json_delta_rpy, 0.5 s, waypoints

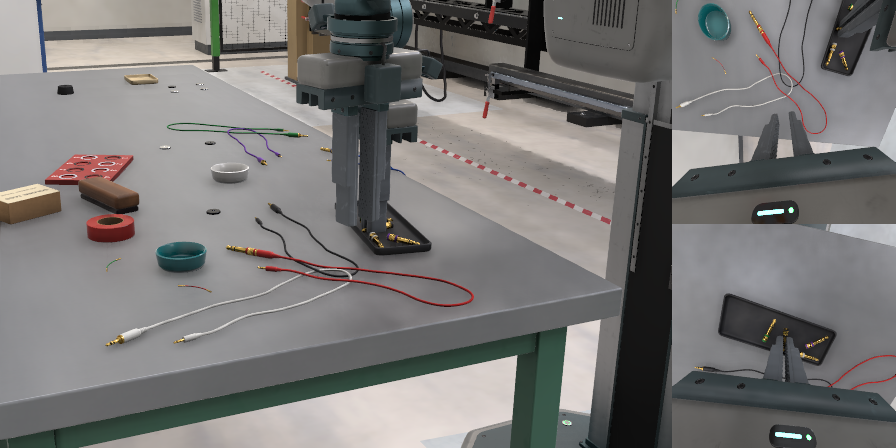R 531 88 17, 0 0 -100, -2 100 0, 5. L 642 263 97, 1 0 -100, -98 -22 -1, 19. Base. Camera 1053 1083 387, -40 -86 -32, -91 42 1

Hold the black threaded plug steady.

{"right": {"position": {"x": 17.2, "y": -54.2, "z": 52.7}, "rotation": {"roll": 0.2, "pitch": 0.1, "yaw": -6.6}, "grip": 0.00}, "left": {"position": {"x": -17.9, "y": -34.4, "z": -7.6}}, "base": {"forward": -0.2, "left": 0.1, "turn_left": 0.0}}
